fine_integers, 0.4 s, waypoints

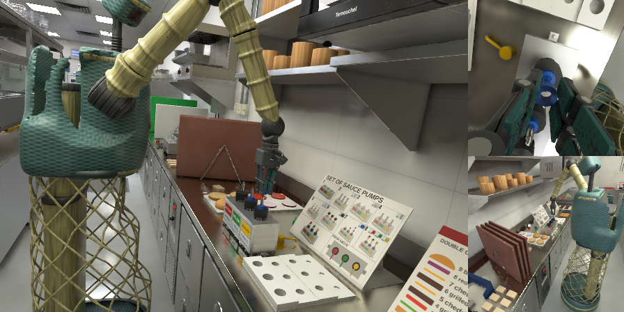R 631 -381 229, 0 1 -100, -99 -13 0, 21. Base. Camera 241 -1396 544, 24 95 -19, 97 -23 11
63081,-38057,22871,-23600,20661,59,2089,0,0,0

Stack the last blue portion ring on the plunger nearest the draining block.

63104,-37932,22634,-23600,20661,49,1160,13,1,3
